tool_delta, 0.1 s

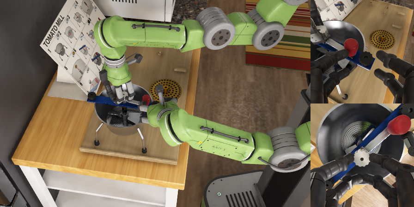R -114 805 723, 0 100 0, 60 0 -80, 21, tips 19 -19 147, 18 18 146, -18 6 141, -18 -5 141. L 2 820 692, -21 60 77, 96 0 27, 45, tips 18 30 146, 18 -31 147, -18 -30 146, -18 30 146. Base. Camera 1003, 0 76 65, 100 0 0

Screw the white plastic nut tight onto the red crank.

R503493500500500556485t500519492i500476489m500489495r500511495 L500500500500500500499t500501500i500500500m500500501r500500501 B500500500
